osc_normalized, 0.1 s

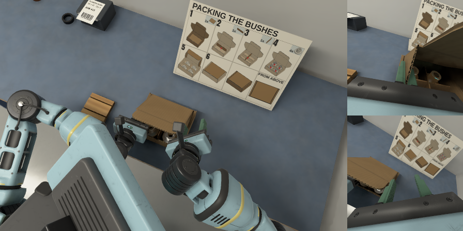R 542 -166 235, 78 11 -62, 49 -73 48, 50. L 579 32 91, 95 2 -31, 3 -100 3, 2. Base. Camera 298 -208 990, 31 14 -94, 40 -92 0

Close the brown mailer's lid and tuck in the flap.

[0.014, 0.044, 0.036, -0.073, 0.002, 0.079, 0.09, 0.000, 0.000, 0.000, 0.000, 0.000, 0.000, 1.00, 0.000, 0.000, 0.000]
